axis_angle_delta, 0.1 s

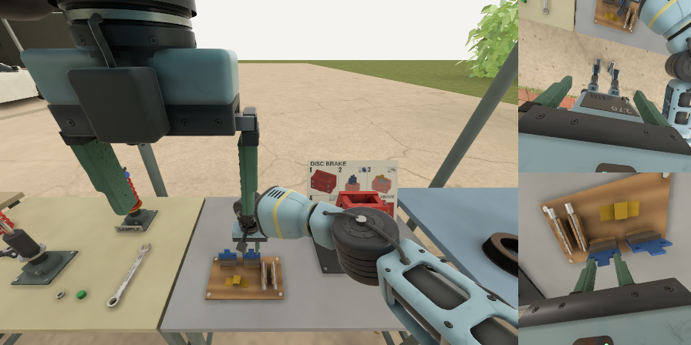R 560 29 97, 1 0 -100, 0 100 0, 32. L 290 71 562, 0 0 -100, 0 -100 0, 110. Base. Camera 152 0 680, 84 0 -54, 0 -100 0

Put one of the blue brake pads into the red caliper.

right position: 0.0 0.0 0.0; gripper: 1.2
left position: 0.0 0.0 0.0
base: 0.0 0.0 0.0
